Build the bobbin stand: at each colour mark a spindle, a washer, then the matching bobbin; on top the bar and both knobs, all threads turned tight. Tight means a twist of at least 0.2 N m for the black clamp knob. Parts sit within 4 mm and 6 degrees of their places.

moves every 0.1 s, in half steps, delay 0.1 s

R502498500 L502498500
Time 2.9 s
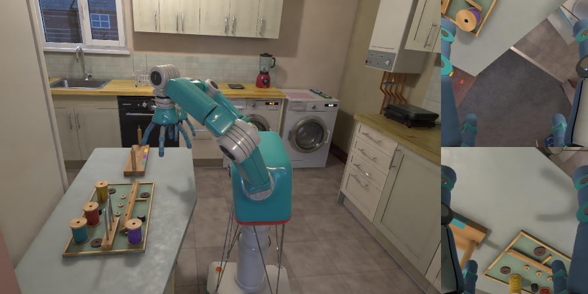C523 R456621565500600500495500400126t500427623i572500623m500572623r428500623e489582628 L460592458501600500504500600126t500573623i573500623m500427623r427500623e515573426

R502494500e494504502 L502494500
R502482500e482510504 L504482500e498490498
R504470500e478508504 L504470500e500478498
R504460500500500502500e480498502 L504460500500500502500e502466500
R502448500e482490498 L504450500e502458504
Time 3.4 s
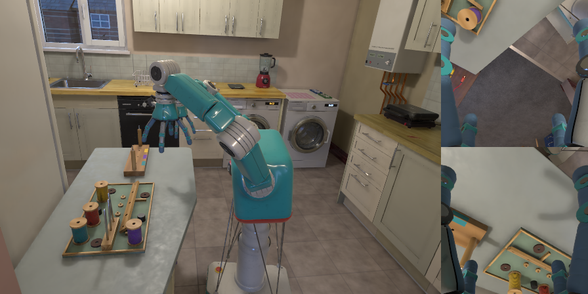C523 R457617564500600501495501400126t500427623i572500623m500572623r428500623e486583628 L460587458501600500504500600126t500573623i573500623m500427623r427500623e515570426

R502444500e485486493 L504444500e505452510
R502452500e490480495 L502450500e505454508
R502458502e494478499 L502458500e502460502
R500458500e494476497 L502460500e500460502
R500458500e494476497 L500458500e500460504
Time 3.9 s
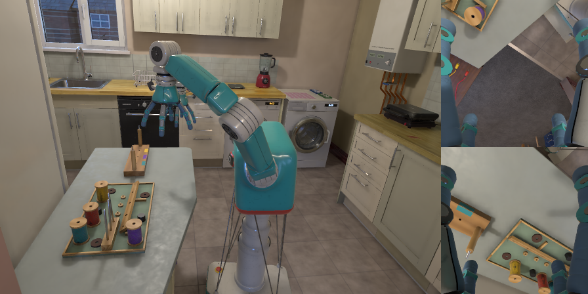C523 R457604565499600501495501400126t500427623i572500623m500572623r428500623e483578627 L460574458500600500504500600126t500573623i573500623m500427623r427500623e516558428

R502460500e496476498 L500460502e500462502
R502462500e496476496 L502460502e500462500
R502460500e496474496 L502458500e500460500
R502456500e496474496 L502456498e500458502
R500458500e496476496 L502460500e500462500
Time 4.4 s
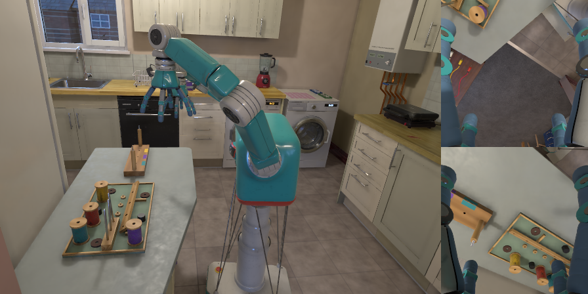C523 R457593564499600501496501400126t500427623i572500623m500572623r428500623e481571626 L460563458500600500504500600126t500573623i573500623m500427623r427500623e516547429

R500462500e494478497 L500462500e498464500
R500462500e494478497 L500460500e500462502
R500460500500502500500e496474496 L500460500e500460500
R502468500e498470502 L502468500e498466494
R502480500e500476504 L502480500500500498500e497476492
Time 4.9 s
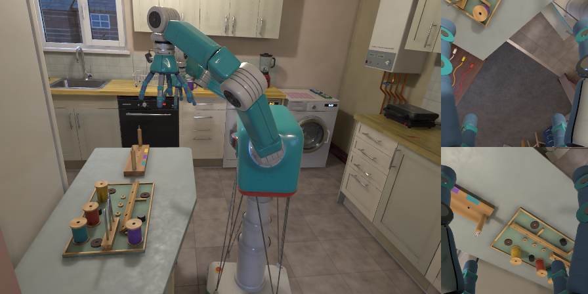C523 R456582565500600501495501400126t500427623i572500623m500572623r428500623e480564624 L460553458500600500504500600126t500573623i573500623m500427623r427500623e516536429

hold
hold
hold
hold
hold
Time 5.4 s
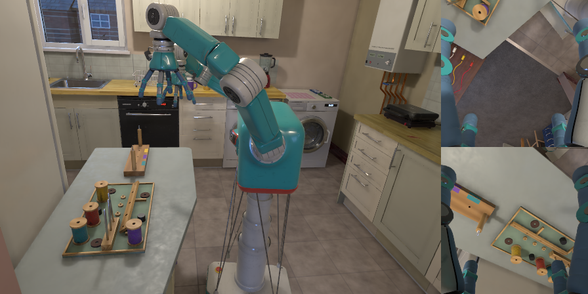C523 R456581565500600501495501400126t500427623i572500623m500572623r428500623e480561625 L460552458501600500504500600126t500573623i573500623m500427623r427500623e516533428

L502496500
B500500504
B500500510
B500500519
B500501526
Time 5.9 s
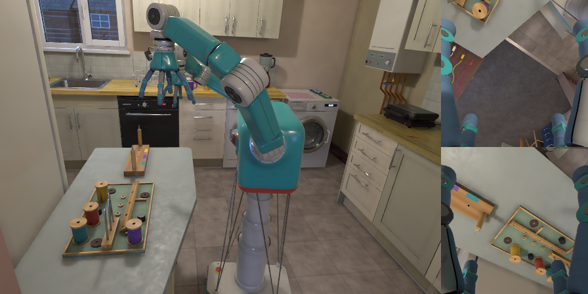C523 R455581563500600501496501400126t500427623i572500623m500572623r428500623e479561624 L461552457501600500503500600126t500573623i573500623m500427623r427500623e517533428

R504496498 L506496498 B500502531
B500503537
R500498498 B500504542
B500505548
B500506552
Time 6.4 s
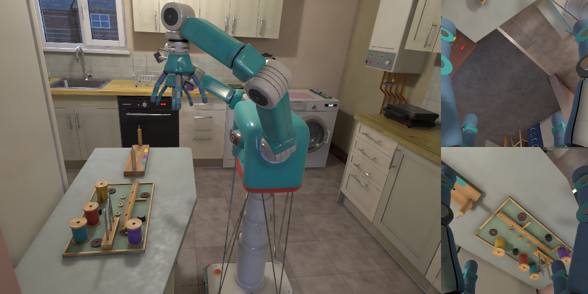C523 R453581550499600501510501401126t500427623i572500623m500572623r428500623e469561615 L473552446501600500489500599126t500573623i573500623m500427623r427500623e531533425

R500496500500498498500 L502498500 B500508556
Le506496503 B500510560
R500498498500500500500 B500512565
L502496500 B500514568
B500516570
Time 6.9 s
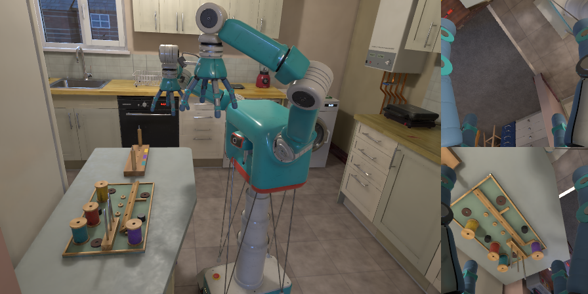C523 R453581528500600501533501406126t500427623i572500623m500572623r428500623e453561595 L496552431501600500466500594126t500573623i573500623m500427623r427500623e557532425

B501519575
B502521578
B502523578
R500498500 L500498500 B503526578
B505528580
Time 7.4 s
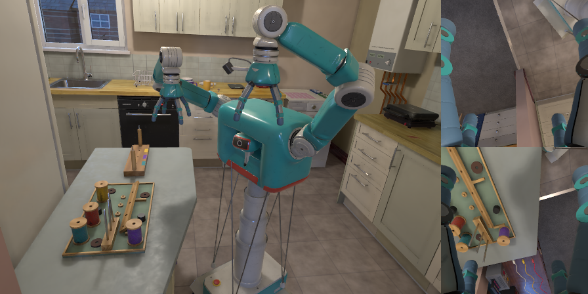C523 R459581501500600501560501420126t500427623i572500623m500572623r428500623e441561566 L530552421501600501440500580126t500573623i573500623m500427623r427500623e589532432

B505531574
B505533563
B504535566
B504538564
B504540560
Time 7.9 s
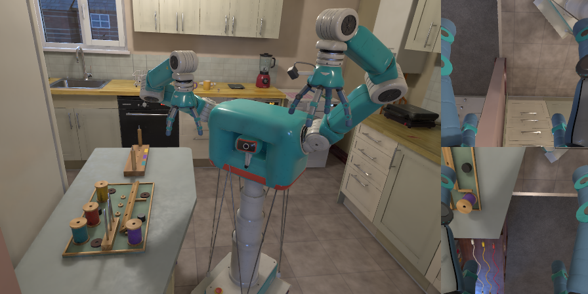C523 R474581473500600500583501444126t500427623i572500623m500572623r428500623e435561527 L567552420501600501417500556126t500573623i573500623m500427623r427500623e620532451

B504543557
B503545554
L500498500 B502547549
B501550545
B501552540
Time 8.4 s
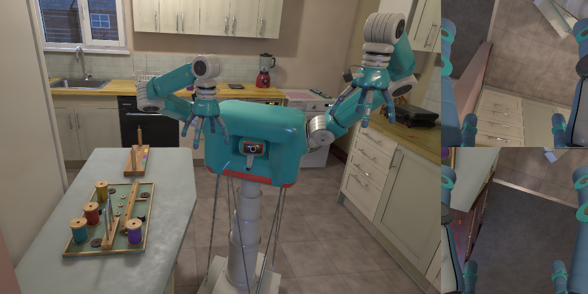C523 R494581452499600500595501469126t500427623i572500623m500572623r428500623e441561493 L598552428500600501405500530126t500573623i573500623m500427623r427500623e639532472

B501554536
B501556532
B500558527
B499560522
L498496500 B499561516
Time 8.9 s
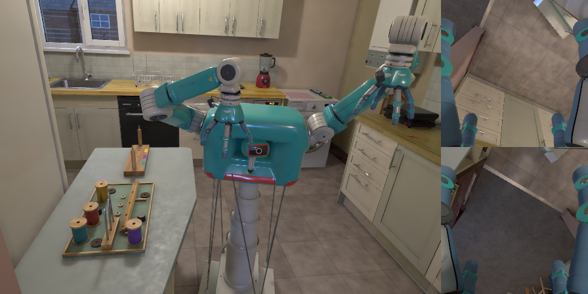C523 R510581440499600500599501489126t500427623i572500623m500572623r428500623e451561469 L617552438500600501401500510126t500573623i573500623m500427623r427500623e649533491

B498563509
R500498500 B498564503
B497565504
B497566498
hold
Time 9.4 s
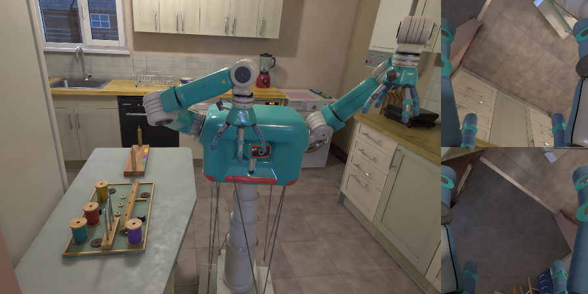C523 R517581436499600500600501497126t500427623i572500623m500572623r428500623e456561459 L623552442500600501400500502126t500573623i573500623m500427623r427500623e652532499

B502566490
B513566496
B527565488
B538564482
B547563480
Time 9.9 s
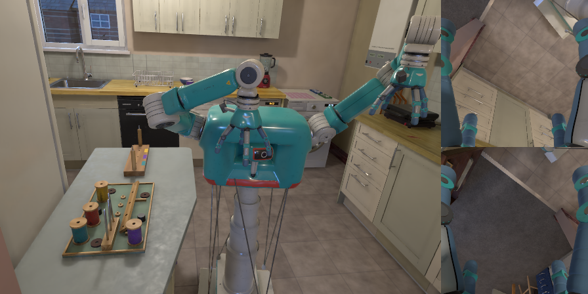C523 R520581426499600500600501499126t500427623i572500623m500572623r428500623e458561449 L626552434500600501400500500126t500573623i573500623m500427623r427500623e652532493

B553562480
R501496506 B555561480
L500498504 B553560479
B548559479
L498496504 B540559478
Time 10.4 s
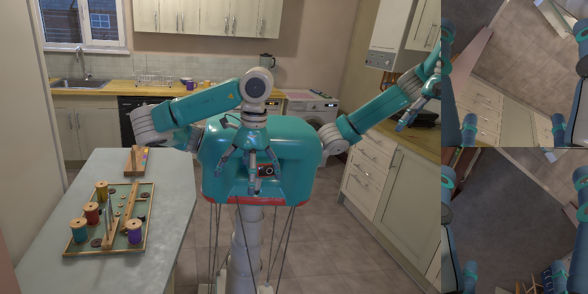C523 R520581394499600500600501500126t500427623i572500623m500572623r428500623e458561418 L626552402500600501400500499126t500573623i573500623m500427623r427500623e653532463

B529558478
B517558477
B504558475
B498558469
B494556477
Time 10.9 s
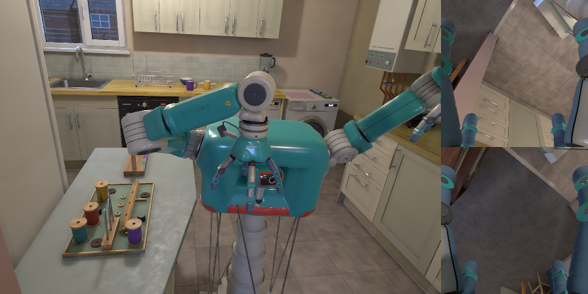C523 R515581384499600500600501494126t500427623i572500623m500572623r428500623e457561405 L622552386500600501400500505126t500573623i573500623m500427623r427500623e652532446

B493554488
R504498500 B494553479
B495552467
B494551451
B493549444
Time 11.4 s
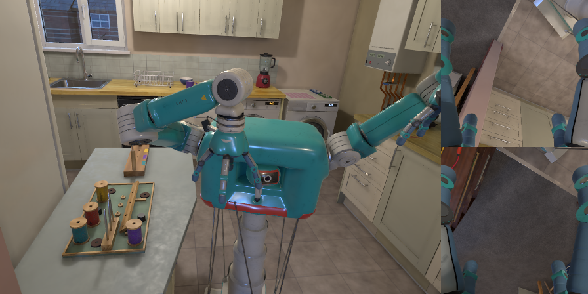C523 R504581389499600500598501482126t500427623i572500623m500572623r428500623e449561417 L610552378500600501402500518126t500573623i573500623m500427623r427500623e648532433

R498498500 L496498498 B493546449
B493543450
R502498500500502500500 B494541443
R496498500 B494538440
B495536436
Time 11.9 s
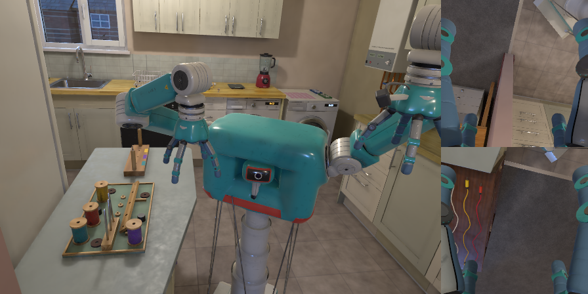C523 R483581405500600500590500456126t500427623i572500623m500572623r428500623e438561448 L582552366500600501410500543126t500573623i573500623m500427623r427500623e633532409

B495533436
B496531436
R498498502 B497528437
B498526436
B498524436
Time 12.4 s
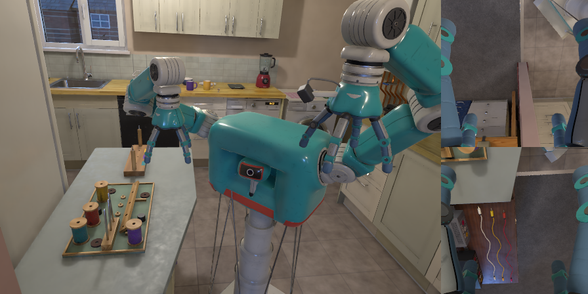C523 R467581426500600500574501433126t500427623i572500623m500572623r428500623e435561479 L553552362501600501425500566126t500573623i573500623m500427623r427500623e613532389

L498498502 B498521442
B499519451
L502498500 B500517457
B501516462
B501515469
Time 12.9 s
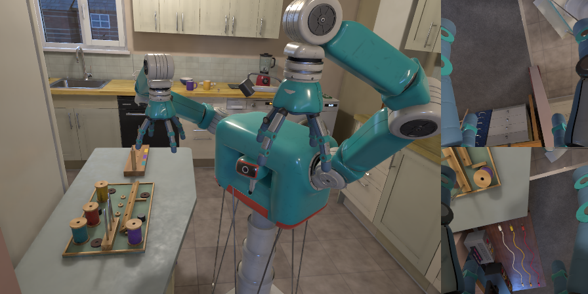C523 R459581443500600500560500420126t500427623i572500623m500572623r428500623e438561503 L531552364501600501439500579126t500573623i573500623m500427623r427500623e594532378

B501513478
R504496500 B502512490
R506496499500498500500 L506496501
hold
L502498502
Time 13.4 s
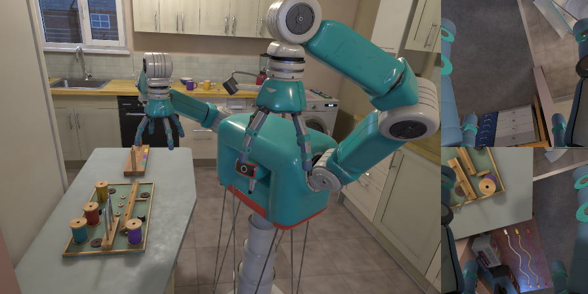C523 R458581447500600500557500418126t500427623i572500623m500572623r428500623e440561509 L525552365501600501443500582126t500573623i573500623m500427623r427500623e588532376

hold
hold
hold
hold
hold
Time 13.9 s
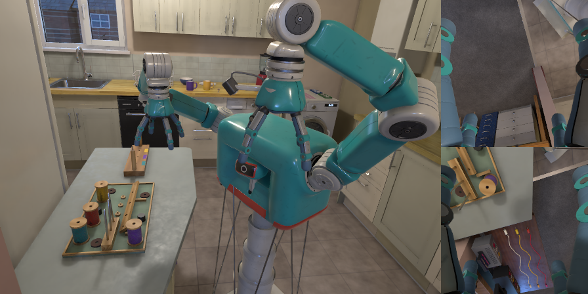C523 R458581447500600501557500418126t500427623i572500623m500572623r428500623e440561510 L525552365501600501443500582126t500573623i573500623m500427623r427500623e588532376

R488508503500508500500t500502500i498500500m500498500r502500500e497496512 B500500500
R475520508500516500500t500511500i489500500m500489500r511500500e494492527
R465530515500524500500t500512500i488500500m500488500r512500500e493490537
R451538512500530500500t500510499i489500499m500489499r511500499e493490539
R441546511500534500500t500507499i490500499m500490499r510500499e491496537 L500498498
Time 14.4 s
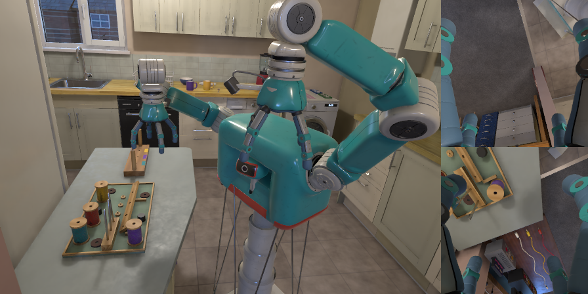C523 R452587450500600500544500410110t500438623i561500624m500561624r439500624e440560515 L526552365501600501443500582126t500573623i573500623m500427623r427500623e588532376

R441548515500536500500t500506500i489500500m500489500r511500500e487510531
R443548517500538500500t500505500i488500500m500488500r512500500
R441550515500538502500t500506500i488500500m500488500r512500500
R441552515500536502500t500507500i488500500m500488500r512500500
R441550515500538500500t500508500i488500500m500488500r512500500
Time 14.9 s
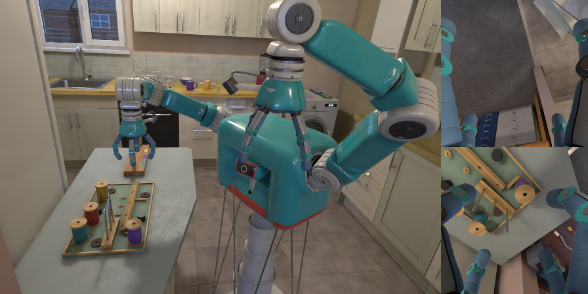C523 R434601452500600501511501401084t500448623i545500623m500545623r455500623e435563523 L525552365501600501443500582126t500573623i573500623m500427623r427500623e588532375

R445550515500538500500t500509500i495500500m500495500r505500500
R445552515498536500500t500509500i495500500m500495500r505500500
R447554515498536500500t500511500i496500500m500496500r504500500
R449556514500538500500t500504499i490500498m500490498r510500498
R455554512500536502500t500502500i498500500m500498500r502500500e492522505
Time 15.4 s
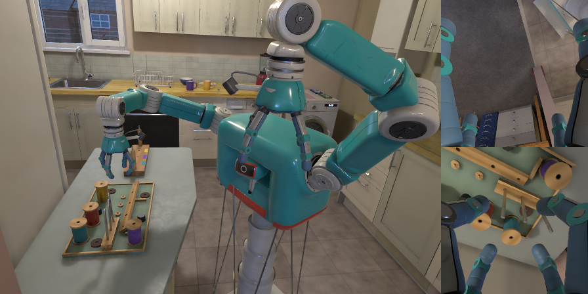C523 R418616455501600500475500403060t500462623i535500623m500535623r465500623e431571527 L525552365501600501443500582126t500573623i573500623m500427623r427500623e588532375

R463550511500530502500t500504500i494500499m500494499r506500499e492526505 L502498502
R475538510500522500500t500514497i484500495m500484495r516500495 L500498502
R488528505500516500500t500501500i500500501m500500501r500500501
R496514502t500498501i507500502m500507502r493500502
R502502502500502500500
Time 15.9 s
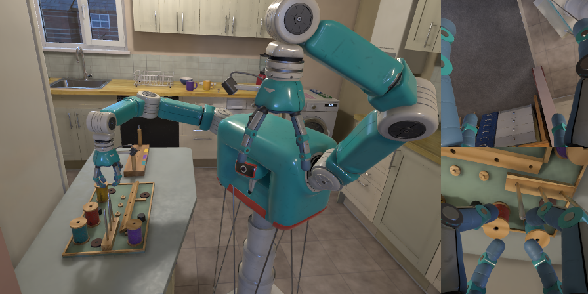C523 R410628457500600500454500411043t500469622i526500622m500526622r474500622e430578528 L525552365501600501443500582126t500573623i573500623m500427623r427500623e588532376

hold
hold
hold
hold
R502494500
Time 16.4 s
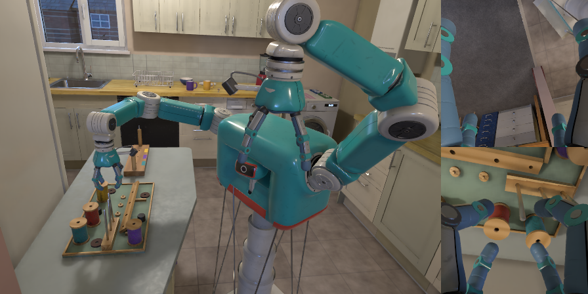C523 R411628457500600500453500412055t500465623i534500623m500534623r466500624e429578528 L525552365501600501443500582126t500573623i573500623m500427623r427500623e588532376

hold
R502494502
R502496502
hold
hold
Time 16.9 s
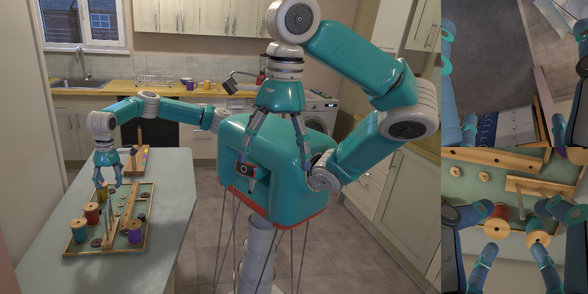C523 R411628457500600500453500412055t500465623i534500623m500534623r466500624e429578528 L525552365501600501443500582126t500573623i573500623m500427623r427500623e588532376

R497512490t500509500i494500500m500494500r506500500
R494528480500500502500t500511500
R495544484t500506500i494500500m500494500r506500500
R498552494t500504500i494500500m500494500r506500500
R500544500i498500499m500498499r502500499
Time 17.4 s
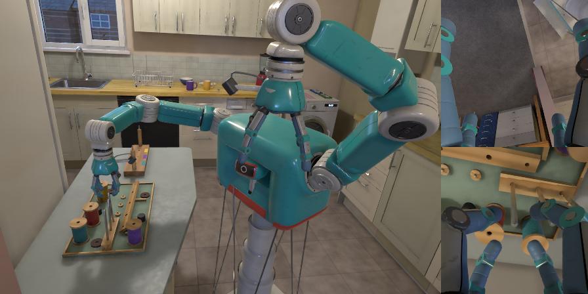C523 R409635454499600500453500412040t500474623i528500624m500528624r472500624e429581525 L525552365501600501443500582126t500573623i573500623m500427623r427500623e588532376

R502530502t500507498i491500497m500491497r509500497
R502514500t500501500i497500500m500497500r503500500
Rt500506497i491500497m500491497r509500497
R502498502t500498501i501500501m500501501r499500501
hold
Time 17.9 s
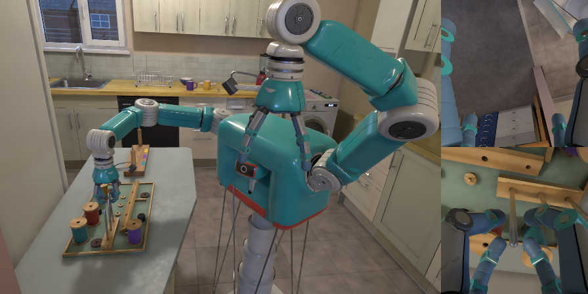C523 R409642454499600500453500412026t500480622i520500622m500520621r480500622e429585524 L525552365501600501443500582126t500573623i573500623m500427623r427500623e588532376

Rt500501502i500500502m500500502r500500502
Rt500504500i497500501m500497501r503500501
Rt500505500i496500500m500496500r504500500
Rt500506500i495500500m500495500r505500500
Rt500505500i495500500m500495500r505500500
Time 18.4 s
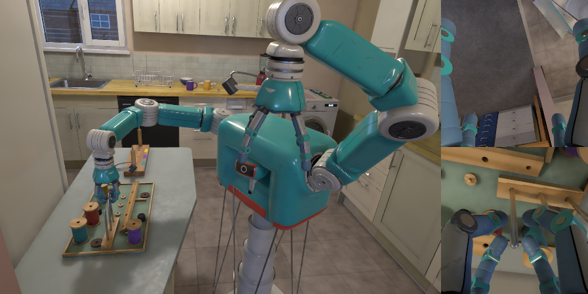C523 R410642454499600500453500412023t500482623i519500623m500519623r481500623e429585525 L525552365501600501443500582126t500573623i573500623m500427623r427500623e588532376

Rt500505500i495500500m500495500r505500500
Rt500505500i494500500m500494500r506500500
Rt500505500i494500500m500494500r506500500
Rt500505500i494500500m500494500r506500500
Rt500505500i494500500m500494500r506500500
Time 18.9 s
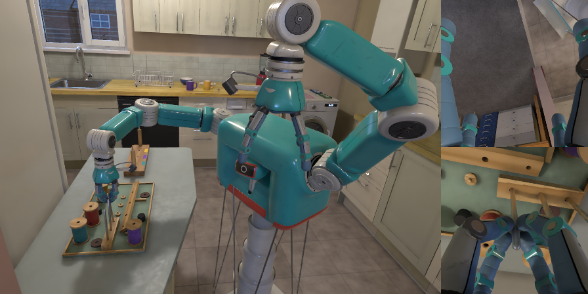C523 R410642454499600500453500412008t500490623i511500624m500511624r489500624e429585525 L525552365501600501443500582126t500573623i573500623m500427623r427500623e588532376

Rt500506500i494500500m500494500r506500500
Rt500500499i499500499m500499499
Rt500507495i489500493m500488493r511500494
Rt500514491i480500487m500479486r519500487
R502494500t500516490i477500485m500477485r521500484
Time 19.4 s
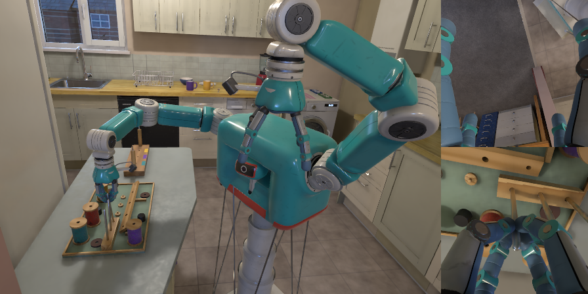C523 R409642454499600500453500412003t500493623i509500624m500509624r493500624e429585525 L525552365501600501443500582126t500573623i573500623m500427623r427500623e588532376

R502480500t500512493i481500488m500481488r517500488
R502462502
R502448504
R509440511
R527440534e503462540
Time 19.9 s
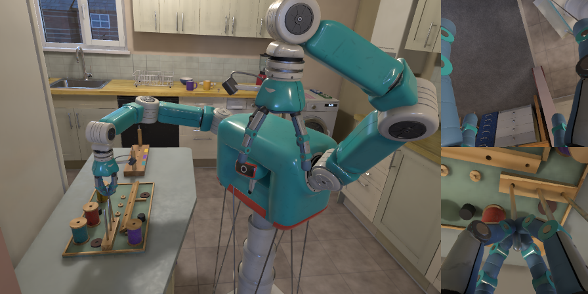C523 R410633455499600500453500411002t500494623i508500623m500509624r493500623e429582525 L525552365501600501443500582126t500573623i573500623m500427623r427500623e588532376

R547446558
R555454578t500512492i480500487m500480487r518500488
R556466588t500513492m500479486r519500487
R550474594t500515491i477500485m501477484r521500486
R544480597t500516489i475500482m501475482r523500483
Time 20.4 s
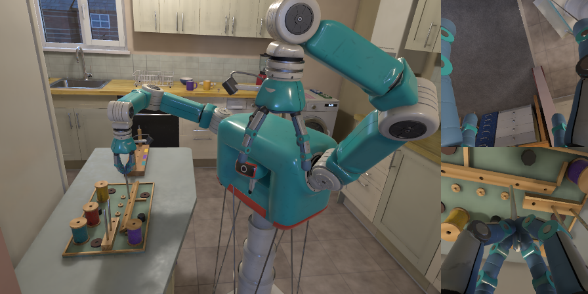C523 R422622474499600500453499411002t500494623i508500623m500509624r493500623e430574543 L525552365501600501443500582126t500573623i573500623m500427623r427500623e588532376

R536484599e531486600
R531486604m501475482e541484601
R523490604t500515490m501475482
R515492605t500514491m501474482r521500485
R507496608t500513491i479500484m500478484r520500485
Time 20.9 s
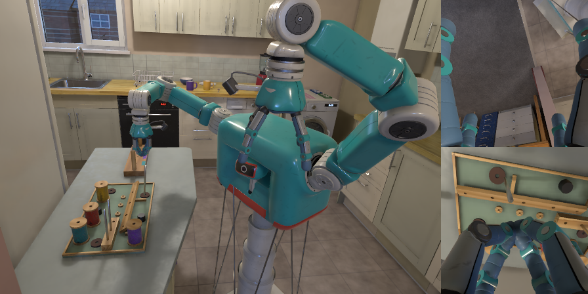C523 R429619502500600499453499412000t500496621i505500622m500506622r496500621e439570571 L525552365501600501443500582126t500573623i573500623m500427623r427500623e588532376

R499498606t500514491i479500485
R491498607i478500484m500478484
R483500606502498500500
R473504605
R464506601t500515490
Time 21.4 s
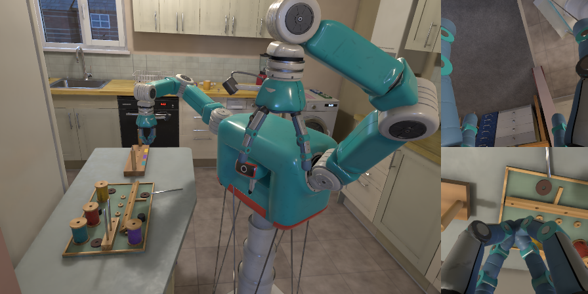C523 R426619531500600499454500411000t500495622i506500622m500506622r494500622e457571595 L525552365501600501443500582126t500573623i573500623m500427623r427500623e588532376

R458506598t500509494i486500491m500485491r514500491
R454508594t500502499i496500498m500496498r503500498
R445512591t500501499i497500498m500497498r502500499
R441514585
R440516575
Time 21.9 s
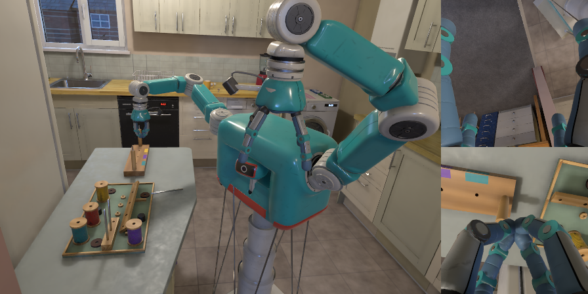C523 R412623557500600499454499411001t500493623i508500623m500508623r492500623e469571603 L525552365501600501443500582126t500573623i573500623m500427623r427500623e588532376

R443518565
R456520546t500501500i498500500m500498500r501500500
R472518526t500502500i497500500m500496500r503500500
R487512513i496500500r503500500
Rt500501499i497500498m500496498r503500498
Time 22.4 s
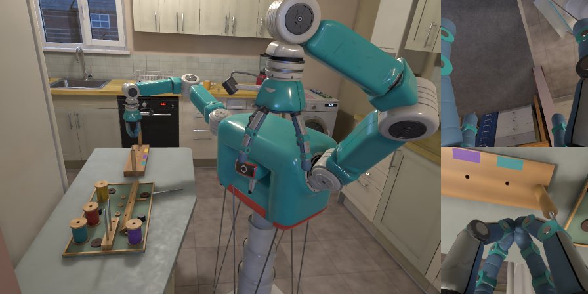C523 R400628570500600499454499411001t500493623i509500624m500508624r492500624e466572601 L525552365501600501443500582126t500573623i573500623m500427623r427500623e588532376

Rt500503497i493500496m500493496r506500496
hold
R502494498500498500500t500503498r505500497
R507488487500496500500t500498500i500500498m500500498r499500499
R516484475498496502500t500488501i510500500m500510500r489500501
R528494453498492502500t500482501i517500500m500517500r483500501
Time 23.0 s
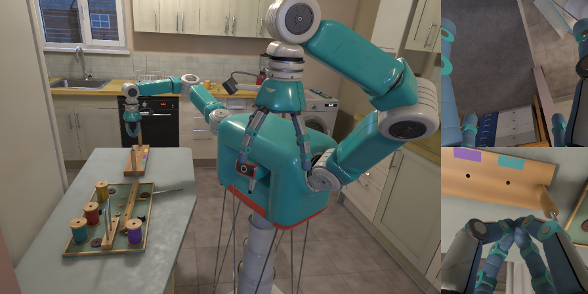C523 R400628569500600499455499410001t500493622i508500623m500507623r492500623e466572601 L525552365501600501443500582126t500573623i573500623m500427623r427500623e588532376

R539508435498490504500m500516500r484500500
R546522424496488504500m500511500r490500500
R549530418496486504500
R549534418496486504500
R549536418496486504500
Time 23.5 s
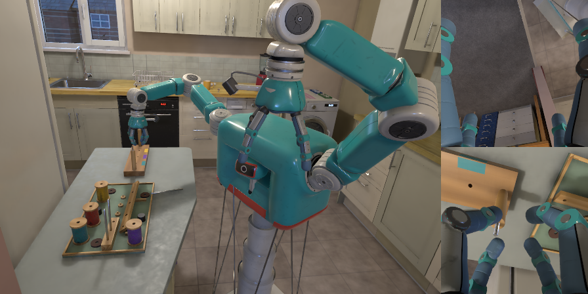C523 R411631551497600497465496407036t500475623i524500623m500524623r475500623e466571602 L525552365501600501443500582126t500573623i573500623m500427623r427500623e588532376

R547538420496488504500t500501500r501500500
R547540420494486504500
R548540422494486504500
R548540422496486504500
R547540420496486504500e444514459
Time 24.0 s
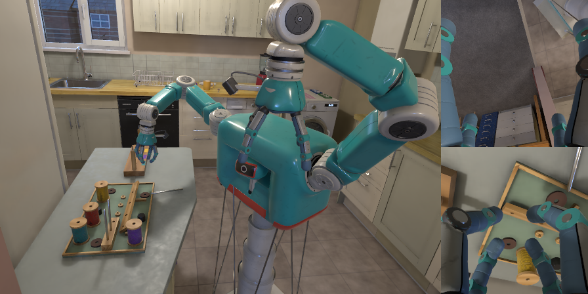C523 R425643529492599493477492403036t500476623i525500623m500525623r476500623e459573597 L525552365501600501443500582126t500573623i573500623m500427623r427500623e588532376

R547542420496488504500e439514449
R545542420496488504500r499500500
R546544424498486504500
R544542428498486504500
R540536432496490504500
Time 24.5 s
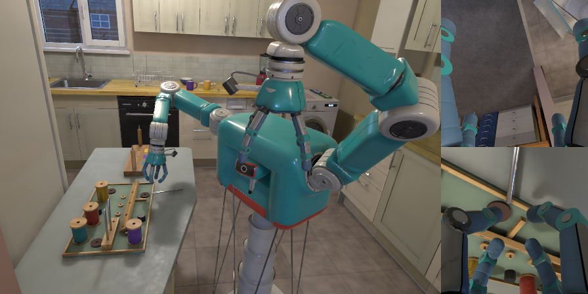C523 R438655507489599490490489401036t500476623i525500623m500525623r475500623e442580582 L525552365501600501443500582126t500573623i573500623m500427623r427500623e588532376

R534528447496492504500
R523518466498494502500
R513508483
hold
hold
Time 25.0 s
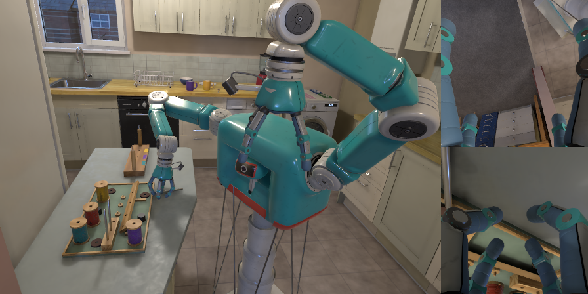C523 R446662495487598488497487401036t500476623i525500623m500525623r475500623e433587568 L525552365501600501443500582126t500573623i573500623m500427623r427500623e588532376

hold
hold
hold
R500500502
hold
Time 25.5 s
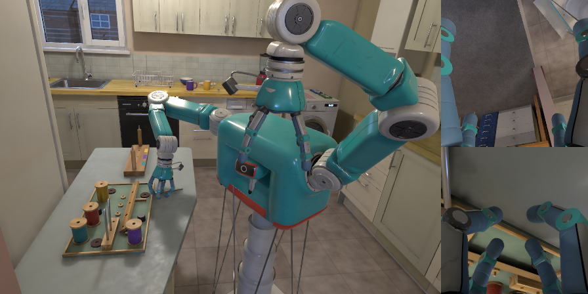C523 R445662495487598488497487401036t500476623i525500623m500525623r475500623e433587568 L525552365501600501443500582126t500573623i573500623m500427623r427500623e588532376

hold
hold
B500500495
B500500482
B500500464
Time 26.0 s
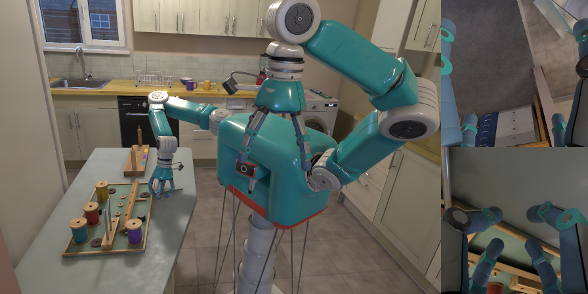C523 R445663495487598488497487401036t500476623i525500623m500525623r475500623e433587568 L525552365501600501443500582126t500573623i573500623m500427623r427500623e588532375

B500499449
R500498502 L498498502 B500498441
R498498502 B500496440
L498498500 B500495447
B500493460
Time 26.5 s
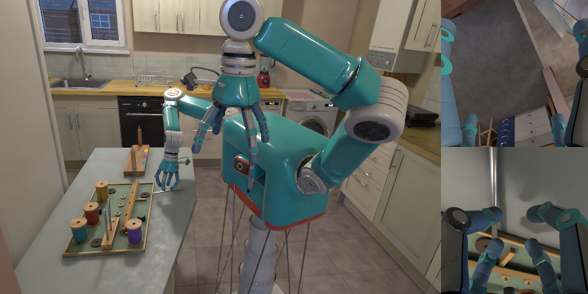C523 R449663513485598490479487403036t500476623i525500623m500525623r475500623e450587587 L504552371501600500459500591126t500573623i573500623m500427623r427500623e568532370

B500491478
R500498498 L502498500
L506498498
L508496499
hold
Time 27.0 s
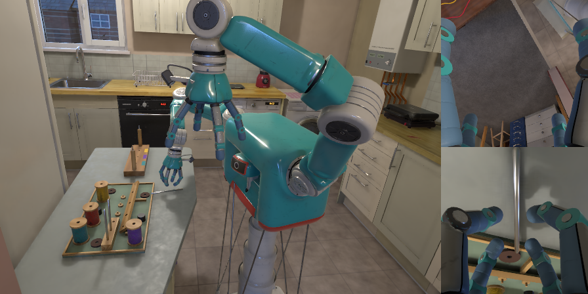C523 R451663520485598492472487405036t500476623i525500623m500525623r475500623e458587594 L495552374501600501466500594126t500573623i573500623m500427623r427500623e558532368

hold
R500498498
hold
hold
hold
